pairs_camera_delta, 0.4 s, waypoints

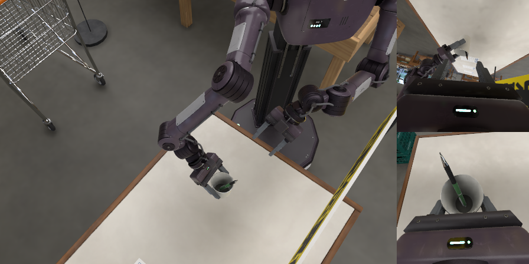R 85 191 1280, 61 68 40, -58 73 -36, 69. L 214 39 1189, -58 67 46, 68 71 -18, 65. Camera 1343, -3 -47 -88

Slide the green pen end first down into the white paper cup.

R: position x=-86 y=+39 z=-7 rotation rx=+0.4 ry=+7.5 rz=+15.2 grip=-3 | L: position x=+2 y=-12 z=-6 rotation rx=+0.2 ry=+0.1 rz=+0.1
